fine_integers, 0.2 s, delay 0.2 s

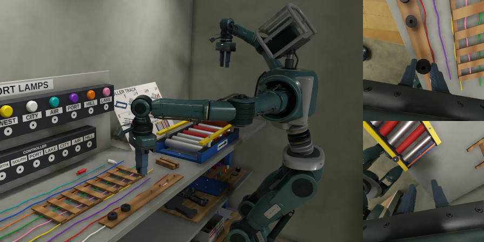R 371 -219 1207, 0 -1 -100, 83 -56 0, 32. L 413 641 936, 1 0 -100, 78 -63 1, 29. Base. Camera -39 1488 1365, 34 -90 -27, -93 -36 4
37055,-21910,120677,27735,14672,-75,3215,41258,64102,93591,28324,13522,93,2861,0,0,0

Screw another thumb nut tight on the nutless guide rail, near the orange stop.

37052,-21913,120701,27721,14674,-94,3215,42244,55592,96923,27794,14566,-53,1607,2,4,0
